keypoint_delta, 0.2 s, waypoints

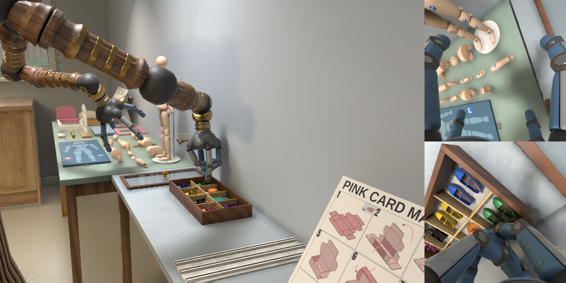R -23 444 1448, 7 98 -19, 96 -1 29, 0, tips 0 35 114, -10 -1 159, -2 -8 138, -20 0 179. L -385 320 1734, 38 78 49, 70 10 -70, 195, tips 0 110 179, 110 0 179, 0 -110 179, -110 0 179. Base. Camera 500, 0 21 98, 100 0 0

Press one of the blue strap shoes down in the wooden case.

R507496489496503513498502507t500499507i489501488m502492489r500500500 L500500499500500501500499501 B500500500
